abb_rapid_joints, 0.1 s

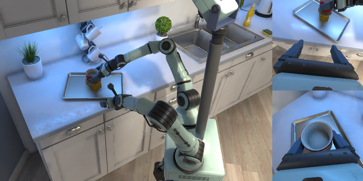R joints -130 -28 -137 95 109 -8 31, 569 -358 87, 81 4 -59, 5 -100 0, 89. L joints -11 20 23 118 125 -6 23, 403 -101 123, 47 -60 -64, -79 -62 0, 94. Torso joints 326. Camera 181 862 1070, 6 -75 -66, -99 -12 4
T_ROB_R: MoveAbsJ [-129.6,-27.5,-137.3,95.4,108.8,-7.5,30.8], vmax, fine, tool0;
T_ROB_R: g_MoveTo 89.0;
T_ROB_L: MoveAbsJ [-10.8,20.1,23.1,118.0,124.6,-6.0,23.1], vmax, fine, tool0;
T_ROB_L: g_MoveTo 94.0;
Set_torso [325.9];

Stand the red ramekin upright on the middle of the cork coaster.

T_ROB_R: MoveAbsJ [-129.9,-27.2,-137.9,95.7,108.5,-7.2,31.3], vmax, fine, tool0;
T_ROB_R: g_MoveTo 79.1;
